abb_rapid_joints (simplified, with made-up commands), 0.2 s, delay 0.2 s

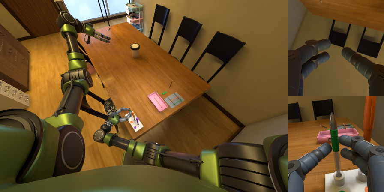R joints -78 23 63 90 93 5, 378 140 93, 56 -83 0, -83 -56 0, 12, tips 0 -15 145, 12 13 147, -12 14 146. L joints 24 66 55 41 -82 -143, 803 335 379, 20 -83 -52, 89 38 -26, 17, tips 0 18 145, 12 -16 147, -12 -17 147. Torso joints 519. Base. Camera 104 9 741, 54 5 -84, 9 -100 0
T_ROB_R: MoveAbsJ [-77.6,22.5,62.9,90.1,93.4,4.8], v10, fine, tool0;
T_ROB_R: g_MoveTo 11.8;
T_ROB_R: Set_thumb [0.0,-15.3,145.1];
T_ROB_R: Set_index [11.5,13.3,146.8];
T_ROB_R: Set_middle [-11.5,13.9,146.5];
T_ROB_L: MoveAbsJ [23.9,65.8,55.3,41.3,-82.0,-142.6], v10, fine, tool0;
T_ROB_L: g_MoveTo 17.2;
T_ROB_L: Set_thumb [0.0,17.5,145.4];
T_ROB_L: Set_index [11.5,-16.5,146.7];
T_ROB_L: Set_middle [-11.5,-17.1,146.7];
Set_torso [518.6];
Set_base [0.0,0.0,0.0];

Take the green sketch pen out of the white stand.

T_ROB_R: g_MoveTo 0.0;
T_ROB_R: Set_thumb [0.0,-12.7,145.2];
T_ROB_R: Set_index [11.5,9.5,145.7];
T_ROB_R: Set_middle [-11.5,7.6,146.5];
T_ROB_L: g_MoveTo 17.3;
T_ROB_L: Set_thumb [0.0,16.8,145.4];
T_ROB_L: Set_index [11.5,-15.9,146.8];
T_ROB_L: Set_middle [-11.5,-17.2,146.7];
